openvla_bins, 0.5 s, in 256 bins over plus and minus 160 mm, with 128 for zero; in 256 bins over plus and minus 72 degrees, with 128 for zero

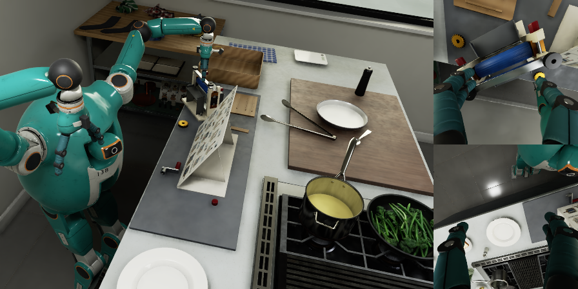R -365 23 993, -10 78 62, 42 -53 73, 126, tips 0 -75 146, 12 74 147, -12 74 147. L -62 -346 1803, -10 77 63, 0 63 -77, 105, tips 0 62 146, 12 -60 146, -12 -60 147. Base. Camera 1078, 10 -78 -62

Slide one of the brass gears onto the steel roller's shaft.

128 128 128 128 128 128 255 128 128 128 128 128 128 128 128 128 129 119 121 128 128 128 214 128 128 128 128 128 128 128 128 128 128 128 128
